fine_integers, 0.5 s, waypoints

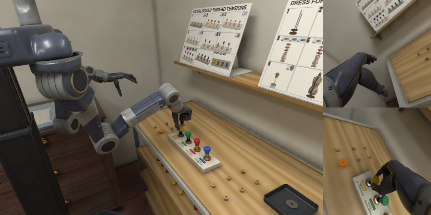R 521 -38 88, 0 -1 -100, 82 58 -1, 11, tips 16 29 124, 15 66 125, 6 45 63, -10 42 57, -22 41 51. L 399 351 201, 50 -1 -87, -87 0 -50, 96, tips 15 12 123, 21 -106 124, 4 -106 125, -13 -107 122, -28 -104 102. Base. Camera 93 -819 589, 36 84 -41, 90 -43 -8
52087,-3834,8779,14445,27834,-139,1148,1581,2888,12422,1487,6595,12503,621,4477,6256,-1029,4156,5671,-2152,4087,5147,39852,35143,20131,-19254,19326,-5205,9600,1504,1201,12308,2110,-10569,12422,401,-10624,12529,-1254,-10688,12155,-2815,-10439,10221,0,0,0

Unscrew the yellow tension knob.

52213,-3840,8715,-2230,31358,-75,0,1532,4568,11926,1721,5120,12081,621,4480,6246,-1053,4173,5659,-2109,4086,5132,39889,35122,20114,-19251,19324,-5193,9600,1501,1199,12308,2112,-10567,12423,401,-10621,12530,-1257,-10690,12154,-2817,-10437,10222,2,0,0
